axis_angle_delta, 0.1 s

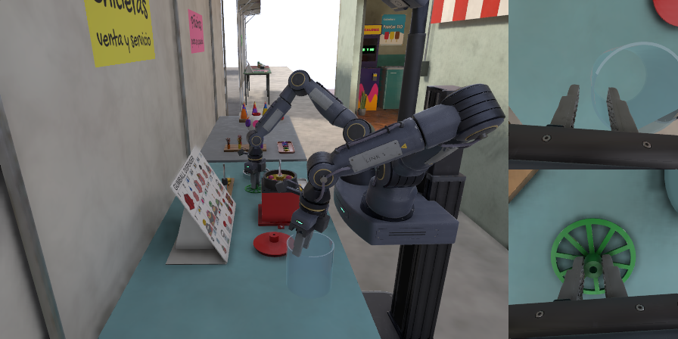R 479 -348 20, 0 0 -100, -58 -81 0, 20. L 369 391 153, 17 -13 -98, -58 -81 1, 33. Base. Camera 484 1148 641, 0 -94 -34, -100 1 -2

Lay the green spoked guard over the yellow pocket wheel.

right position: 0.0 0.0 0.4; rotation: -0.18 -0.96 0.23 0.1; gripper: 0.0
base: 0.0 0.0 0.0
